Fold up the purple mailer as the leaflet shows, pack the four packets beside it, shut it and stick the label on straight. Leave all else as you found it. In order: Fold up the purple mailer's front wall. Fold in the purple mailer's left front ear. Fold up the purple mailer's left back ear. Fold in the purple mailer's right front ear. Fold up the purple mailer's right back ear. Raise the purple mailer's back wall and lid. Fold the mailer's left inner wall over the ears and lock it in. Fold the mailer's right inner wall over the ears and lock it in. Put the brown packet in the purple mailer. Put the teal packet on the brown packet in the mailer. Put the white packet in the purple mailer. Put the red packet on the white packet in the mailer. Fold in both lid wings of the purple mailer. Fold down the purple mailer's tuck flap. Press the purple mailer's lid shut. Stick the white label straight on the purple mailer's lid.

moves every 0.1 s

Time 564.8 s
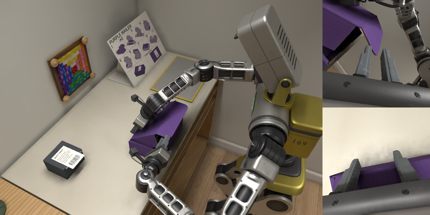C544 R466737460457588519541500591060e544684497 L500710421530514595565424491018e537703320

L517478519485485511500
R500500500 L521488536491490507500
L522496545497496503500
L513499531
L504500510
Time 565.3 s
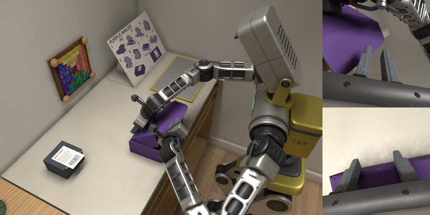C544 R466737460457588519541500591060e544684497 L510704438512530594573432512018e533697321

hold
hold
L500500500
hold
L498506501
L496515502
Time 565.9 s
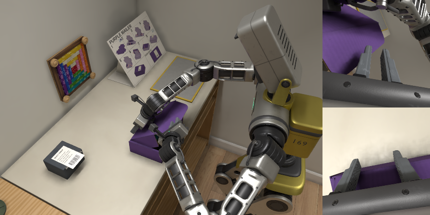C544 R466737460457588519541500591060e544684497 L510705438513530594573432512018e533698321

L496521502
L498523501500500501500
L497523501502500505500
L495522502505500511500
L492519503508500518500
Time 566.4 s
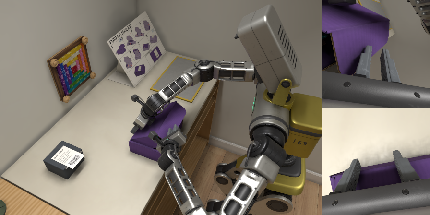C544 R466737460456588519541500591060e544684497 L508716439511527596578438509018e535704322

L491516504510499523500
L491514504511499526500
L491512503512499527500
L494512502511500524500
L496513501509500520500
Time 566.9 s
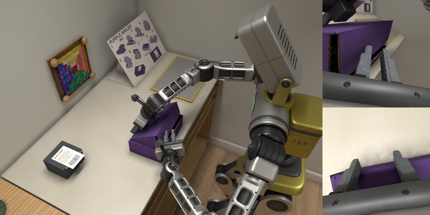C544 R466737460456588520541500591060e544684497 L505723440502511599596474501017e544720326

L499515500507499515500
L501516499505499511500
L502516499503500509500
L502516499503500507500
L501511499502499504500
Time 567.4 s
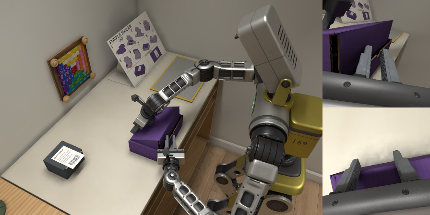C544 R466737460456588520541500591060e544684497 L506731440501501600600497499018e553730331

L500505500
L499501500500500501500
hold
hold
R501498499500500499468
